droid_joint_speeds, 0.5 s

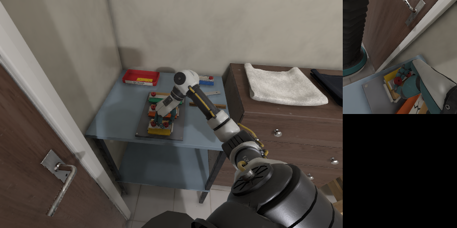R joints 23 42 95 79 -100 -63, 448 -350 57, 0 1 -100, 22 98 1, 20, tips 16 30 124, 23 65 125, 6 65 124, -10 40 65, -21 39 58. Torso joints 358. Base. Head -39 44. Camera 70 -57 611, 53 -45 -72, -63 -77 2

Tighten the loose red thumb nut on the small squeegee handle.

[-0.28, 0.16, 0.29, -0.11, 0.48, 0.65, 0.97, 0.002, 0.010, -0.003, 0.000, -0.009, -0.003, 0.000, -0.008, -0.002, 0.000, 0.000, -0.008, 0.000, 0.000, -0.006, 0.000, 0.000, 0.000, 0.000, 0.00, 0.00]
